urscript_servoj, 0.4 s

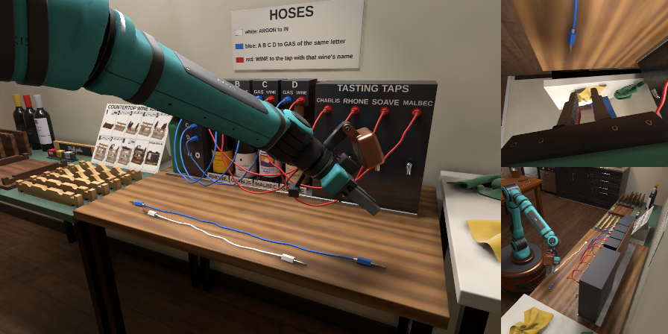R joints 19 8 108 -58 45 88, 726 -373 142, 26 -72 -64, 94 33 0, 25. Camera 99 -403 427, 86 41 -32, 42 -91 -3
servoj([0.3350, 0.1370, 1.8773, -1.0137, 0.7794, 1.5293])
rq_move(198)

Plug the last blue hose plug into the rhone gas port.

servoj([0.2846, 0.2538, 1.8674, -1.0391, 1.0150, 1.8617])
